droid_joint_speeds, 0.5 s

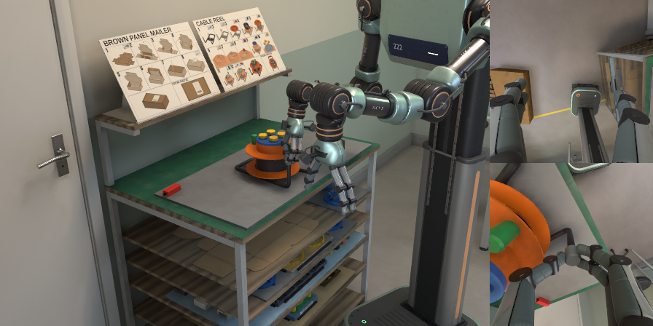R joints -11 11 117 11 -92 -75, 400 -269 126, 22 2 -97, 17 98 6, 12, tips 0 -15 143, 12 14 144, -12 13 144. L joints 53 0 53 0 -106 90, 654 239 270, 0 0 -100, 0 -100 0, 126, tips 0 75 145, 12 -74 147, -12 -74 147. Torso joints 903. Base. Camera 1397 1113 853, -47 -79 -40, -85 52 -4

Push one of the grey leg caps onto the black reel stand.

[0.00, 0.02, 0.10, 0.02, -0.09, 0.03, 0.87, 0.000, -0.068, 0.038, 0.000, 0.059, 0.026, 0.000, 0.054, 0.025, -0.03, 0.00, 0.07, 0.00, -0.03, 0.00, 0.00, 0.000, 0.000, 0.000, 0.000, 0.000, 0.000, 0.000, 0.000, 0.000, 0.002, 0.000, 0.000, 0.000]
